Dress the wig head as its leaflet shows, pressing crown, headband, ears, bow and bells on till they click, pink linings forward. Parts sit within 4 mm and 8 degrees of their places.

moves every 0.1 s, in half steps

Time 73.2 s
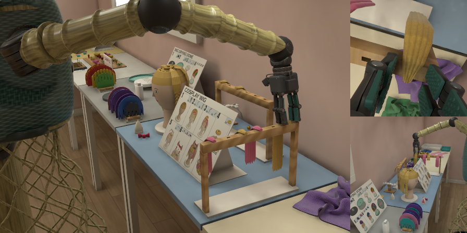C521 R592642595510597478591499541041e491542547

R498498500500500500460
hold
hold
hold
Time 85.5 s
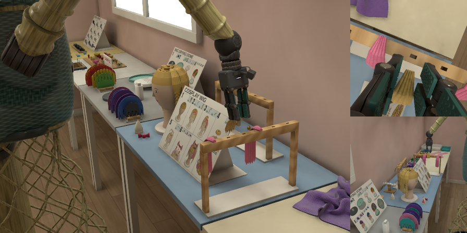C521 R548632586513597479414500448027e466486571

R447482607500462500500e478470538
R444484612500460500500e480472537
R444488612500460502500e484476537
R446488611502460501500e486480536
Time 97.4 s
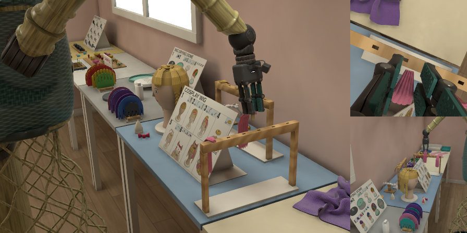C521 R559627588514597480416500445027e470490570

R429438566500450500500e436448472
R425442577500446502500
R428456588500444502500
R432472598500444502500e466476485
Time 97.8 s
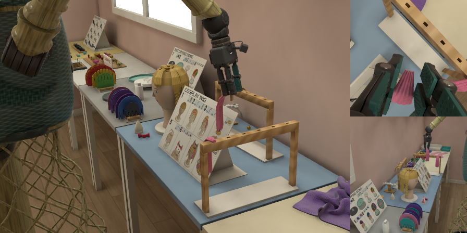C521 R544616605521597486445500417027e457480567

R438486605501444504500e484490491
R445494609503446503500e497496503
R448500613502448501500e507502511
R448502615502448501500e513506511
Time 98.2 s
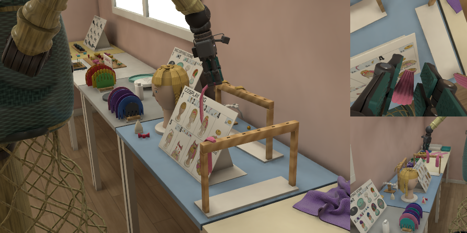C521 R532614629523597495482500402027e455477569

R447502615502446501500e518510514
R448500615502446501500e522512515
R448500615500446502500e527516518
R449500617500446502500e530518524
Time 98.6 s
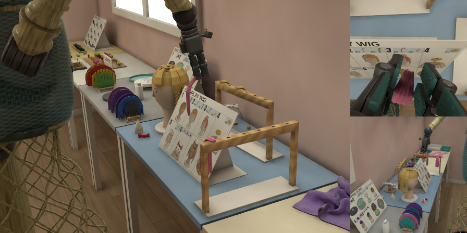C521 R521614653522597504522499402027e459479573

R449500617502446501500e531520528
R448502615502446501500e536522531
R450502614502446501500e539528534
R450502614502446501500e542532540
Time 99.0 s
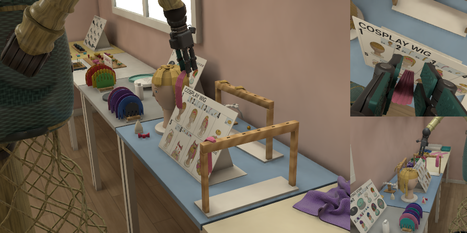C521 R510614678518598512559500419027e466483581

R450502614500446502500e545536543
R451502616500446502500e546540549
R451506616500446502500e544542558
R453508616502448501500e543542562
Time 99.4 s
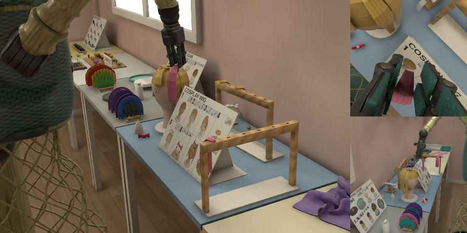C521 R499615702510598517586500449027e475490593

R452510614502452501500e541546569
R454510613502454501500e538548573
R459512606502458500500e533546572
R464512594502462500500
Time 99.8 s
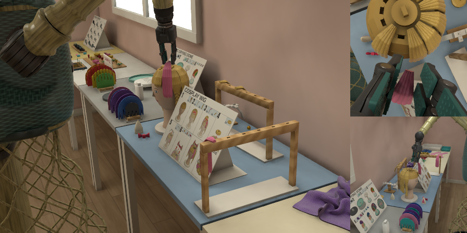C521 R490618726504598519598500480027e482500609

R476516573502474501500
R489520550500486502500
R496522534
R502520524
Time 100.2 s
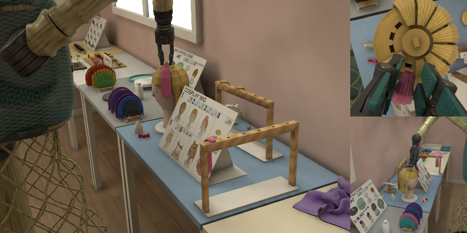C521 R488622736501598520599501490027e485506619

R501512514
hold
hold
hold
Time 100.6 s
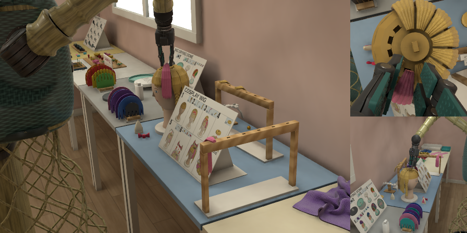C521 R488623737501598520599501489027e486507622

hold
R499500502
R499502506501500498500
R500504508
